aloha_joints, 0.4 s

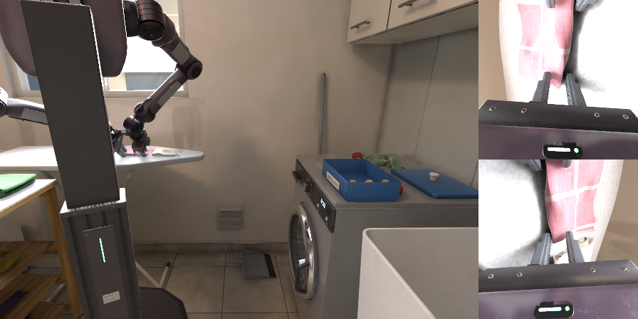R joints 60 40 -124 102 -6 -68 48, 424 -185 54, 61 -18 -77, 71 -29 64, 24. L joints 30 16 -83 81 4 -46 -28, 464 -89 54, 56 -31 -77, -71 29 -64, 24. Torso joints 945. Base. Camera -910 -100 407, 87 -40 -30, -42 -91 0
[0.517, 0.286, -1.449, 1.411, 0.061, -0.795, -0.493, 0.22, 1.039, 0.702, -2.156, 1.788, -0.105, -1.179, 0.832, 0.22, 0.945, 0.000, 0.000, 0.000]

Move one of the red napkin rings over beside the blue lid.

[0.513, 0.320, -1.451, 1.477, 0.066, -0.827, -0.495, 0.22, 1.045, 0.720, -2.152, 1.837, -0.111, -1.211, 0.828, 0.22, 0.945, 0.000, 0.000, 0.000]
